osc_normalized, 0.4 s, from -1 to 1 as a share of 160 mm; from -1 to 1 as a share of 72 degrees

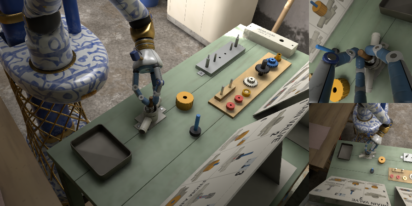R 448 138 83, 72 -36 -59, -68 -22 -70, 11, tips 0 -10 147, 16 9 147, -11 6 147. Camera 937 -275 717, -53 46 -71, 63 78 3

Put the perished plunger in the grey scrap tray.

[0.002, 0.001, 0.027, 0.000, 0.000, 0.000, 1.00, 0.000, -0.002, -0.010, -0.031, -0.018, -0.015, 0.051, -0.029, -0.015]
